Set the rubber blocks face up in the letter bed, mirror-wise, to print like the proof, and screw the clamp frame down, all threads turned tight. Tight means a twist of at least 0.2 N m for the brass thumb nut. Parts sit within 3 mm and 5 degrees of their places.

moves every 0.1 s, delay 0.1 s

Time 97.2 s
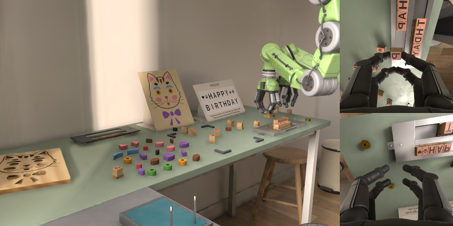C513 R646581661500600500415500447028t519478647i518522646m482522647r482478646e704543616 L613583619498600499566501425017t519515646i518482646m482494642r482504642e634541548

R504499505500508500500 L514513504
R502500502 L508513503t499475488i501538479
L505513503
L504511501
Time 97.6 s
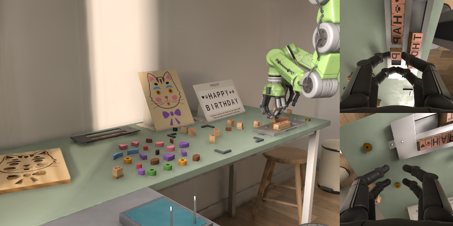C513 R647581663500600500411499454028t519478647i518522646m482522647r482478646e704543616 L617588621499600500566500425017t518515646i518482646m482494642r482504642e635542548

L503506500
L501502500i501537480m500522487
L500500500t500476488i501537480r500478487
Li501536480
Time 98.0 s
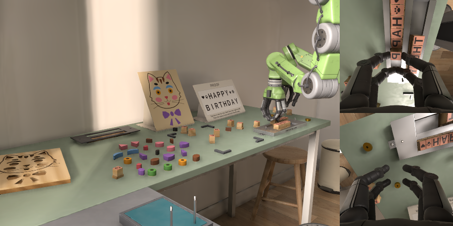C513 R647581663500600500411500454028t519478647i518522646m482522647r482478646e704543616 L617590622499600500566500425017t518515646i518482646m482494642r482504642e635542548

Li501536480
Li501536480m500521487
Li501537480
R500499499
L500500498
R500499498
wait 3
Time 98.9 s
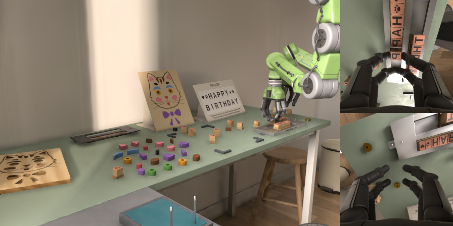C513 R647581662500600500411500453028t519478647i518522646m482522647r482478646e704543616 L617590621499600500566500425017t518515646i518482646m482494642r482504642e635542548

L501501499
L502502499501499500500
L502504500
L502506500
L502505501499500498500
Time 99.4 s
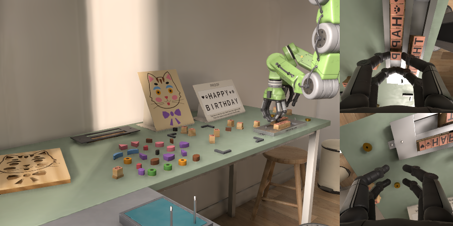C513 R647581662500600500411500453028t519478647i518522646m482522647r482478646e704543616 L618592621500600501567501425017t518515646i518482646m482494642r482504642e635542547

L502503502497500497500
R500500500 L501502502
L501500501499500499500
hold
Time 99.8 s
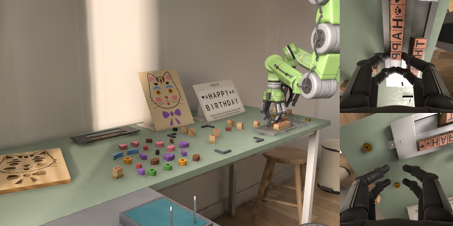C513 R647581663500600500411500453028t519478647i518522646m482522647r482478646e704543617 L618593622502600498567497426017t518515646i518482646m482494642r482504642e634542550

hold
R495500503500503500500 L500499499499500499500t500482492i501529487m500517491r500484491
R488502508500507500500 L500499500498500498500t500494498i500510497m500506498r500494498
R482504514500511500500 Lt500501500i500499500m500499500r500501500
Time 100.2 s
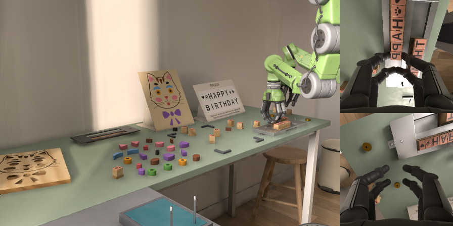C513 R646581663500600500411500455028t519478647i518522646m482522647r482478646e703543617 L618593622503600497567496426017t518515646i518482646m482494642r482504642e634542550

R480504519501514500500 L500500500499500499500t500501500i500499500m500499500r500501500
R481503524501517500500 Lt500501500i500498500m500499500r500501500
R485503528501519501500 L500498499t500502500i500498500m500498500r500502500
R491501531502521501500 L500492499t500504500i500496500m500494501r500507501
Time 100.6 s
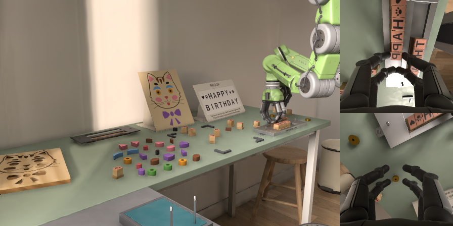C513 R638583671500600500404500473028t519478647i518522646m482522647r482478646e695543624 L618593623505600495566493426022t518518647i518480647m482492643r482507643e634542552

R498499533502522501500 L499485499t500504499m500490502r500511502
R505498533502523500500 L493482497t501503500i500499500m500490503r500511503
R509497533503523500500 L483482494t501501500i500501500m500492503r500509503
R513497533503523500500 L470484491500499500500m500495501r500506502
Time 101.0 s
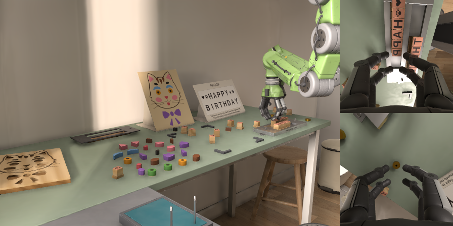C513 R637583687500600502400500509028t519478647i518522646m482522647r482478646e688542633 L616587622505600496567494426030t518522646i518476647m482483645r482517645e633541552

R515497533503523500500 L459487487500498501500m500497501
R517499532503523499500 L451490484501498502500m500498500
R518501530502522499500 L446492483502498503500
R518503527501520499500 L444494483502498504500m500499500
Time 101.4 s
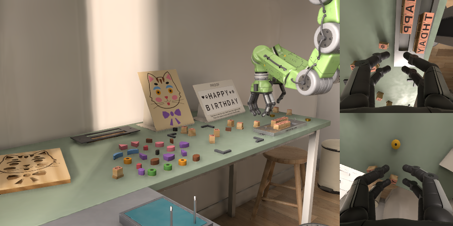C513 R642583699502600505407500538028t519478647i518522646m482522647r482478646e686541637 L601583617505600497568495427028t519522646i518478647m482479646r482521646e632540553

R517505524501518499500 L445496483502499504500
R515509520501515499500 L450497484501499503500
R512512516501512500500 L458498486
R508512510501508500500 L470499490500499502500
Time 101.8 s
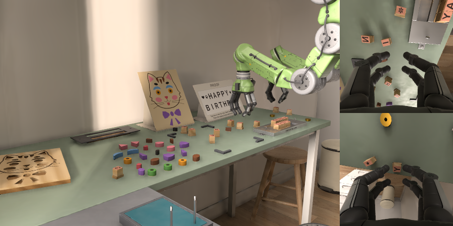C513 R650586711504600505422501563028t519478647i518522646m482522647r482478646e686540644 L576581610501600500570499429028t519522647i518478647m482478646r482521646e625538556

R505510504501505500500 L482499494500499501500
R502504501 L492499497
hold
hold
